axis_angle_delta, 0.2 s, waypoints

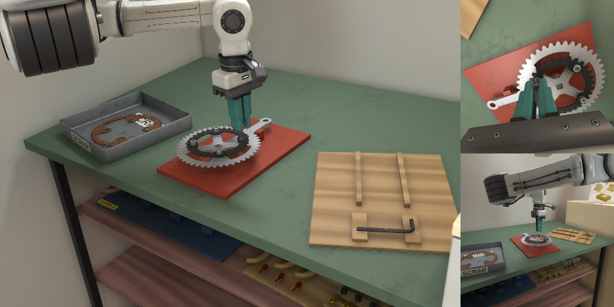R 712 127 99, 0 0 -100, -100 -6 0, 11. Base. Camera 131 -680 575, 49 72 -48, 80 -60 -9

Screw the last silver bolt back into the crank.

position: 0.0 0.0 -2.0; rotation: -0.12 0.07 -0.99 0.5; gripper: 0.0
base: 0.0 0.0 0.0
